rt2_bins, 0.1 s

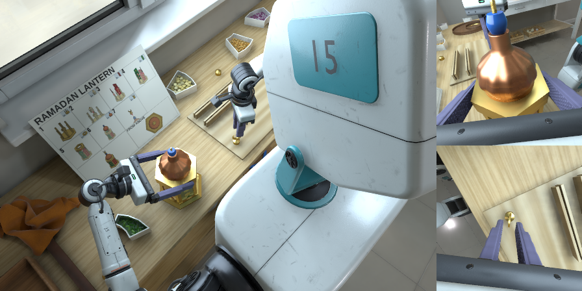R 392 -208 94, 0 0 -100, 88 -48 0, 25. L 401 45 134, -19 -89 -42, -98 21 0, 119. Base. Camera 18 248 978, 37 -35 -86, -69 -72 0

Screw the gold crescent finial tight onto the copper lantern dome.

0 128 128 128 128 128 128 215 128 128 128 128 128 128 37 128 128 128
